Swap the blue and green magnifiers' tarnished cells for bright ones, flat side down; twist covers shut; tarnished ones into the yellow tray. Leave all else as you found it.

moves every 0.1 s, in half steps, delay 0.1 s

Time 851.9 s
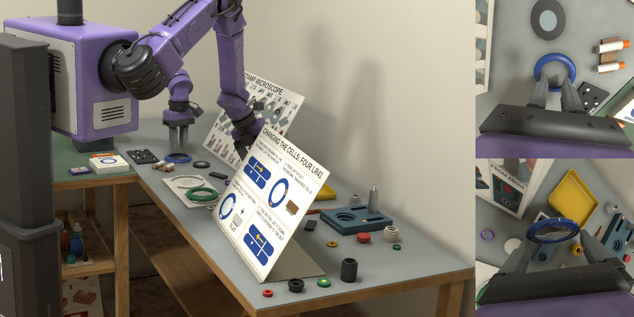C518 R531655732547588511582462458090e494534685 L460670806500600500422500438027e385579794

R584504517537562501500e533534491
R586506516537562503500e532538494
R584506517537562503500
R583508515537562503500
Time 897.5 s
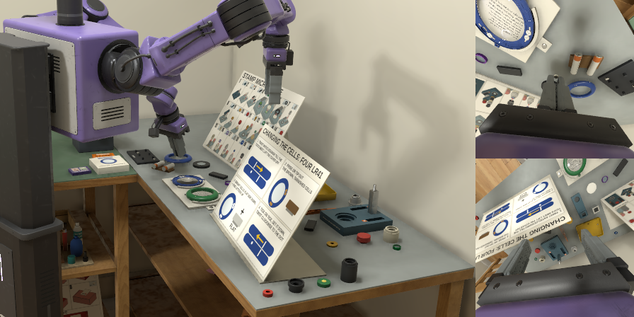C518 R528598692500600500494500600094e507536611 L466664772525593528427500568007e395562790

L534500450499546498500
L534500450499546498500
L534500450498548501500
L534500450498546501500
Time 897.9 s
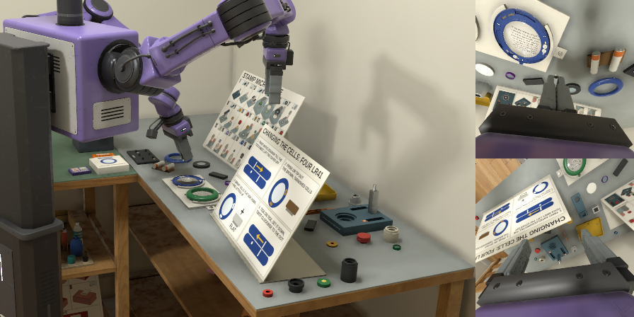C518 R528598692500600500494500600094e507536611 L471664763532593520448500586007e398562788

L534498450500546500500
L534500448500546500500
L534500450500548500500e521506488
L532502451500548500500
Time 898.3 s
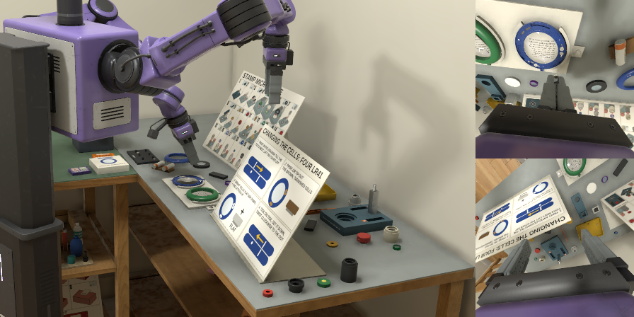C518 R528598692500600500494500600094e507536611 L478664754536593510474500597007e403562785

L531506452499546498500
L528524455499540498500
L524540463499534498500
L515536477500522500500
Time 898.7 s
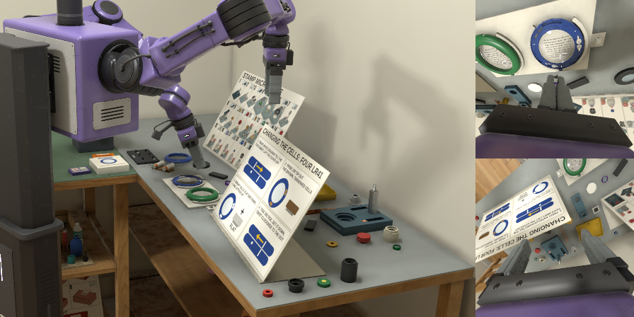C518 R528598692500600500494500600094e507536611 L483667746538593500500500600007e407565782

L506520489
hold
hold
hold
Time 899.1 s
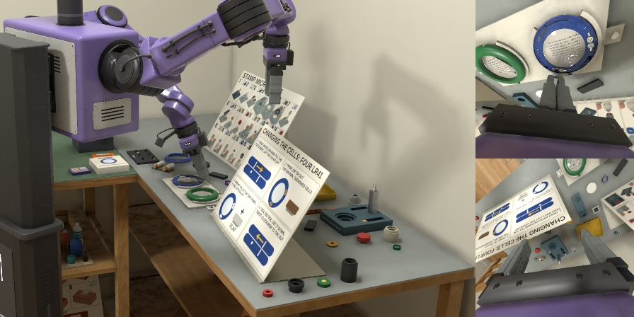C518 R528598692500600500494500600094e507536611 L484670744537593498507500600007e409567781

L500506500
L500514500
L500518500
L498518501
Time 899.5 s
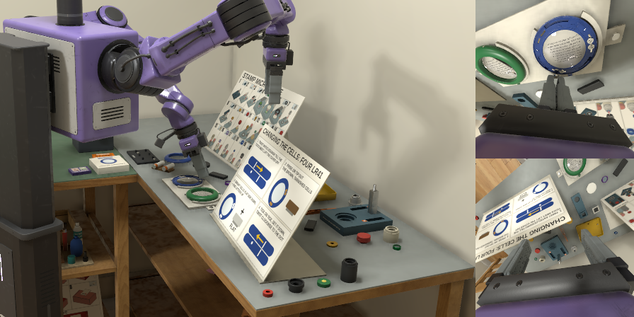C518 R528598692500600500494500600094e507536611 L484672744537593498507500600007e409568781

hold
hold
hold
hold
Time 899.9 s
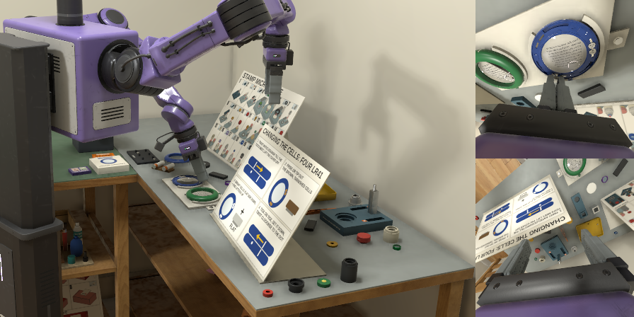C518 R528598692500600500494500600094e507536611 L484674744537593498507500600007e409569781

hold
L503500501
hold
hold
hold
L499500498
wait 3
